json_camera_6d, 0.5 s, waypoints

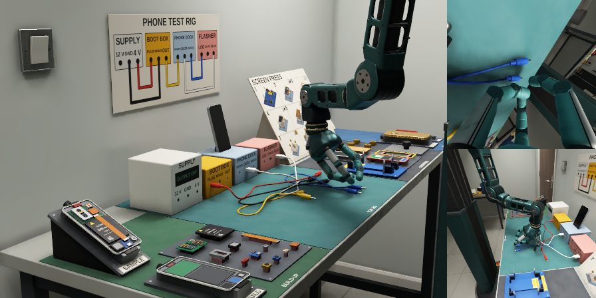R 332 81 1547, 54 78 -31, 52 -60 -61, 20, tips 0 7 138, 20 12 153, -20 12 152. Base. Camera 454, -1 -98 -22
{"arm": {"position": [0.332, 0.081, 1.547], "rotation": [0.664, -0.167, 0.729, 0.516, -0.604, -0.608], "gripper": 0.020, "thumb": [0.000, 0.007, 0.138], "index": [0.020, 0.012, 0.153], "middle": [-0.020, 0.012, 0.152]}, "base": [0.000, 0.000, 0.000]}

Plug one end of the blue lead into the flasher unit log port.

{"arm": {"position": [0.332, 0.108, 1.553], "rotation": [0.650, -0.176, 0.739, 0.524, -0.601, -0.604], "gripper": 0.020, "thumb": [0.000, 0.008, 0.136], "index": [0.020, 0.012, 0.153], "middle": [-0.020, 0.012, 0.152]}, "base": [0.000, 0.000, 0.000]}
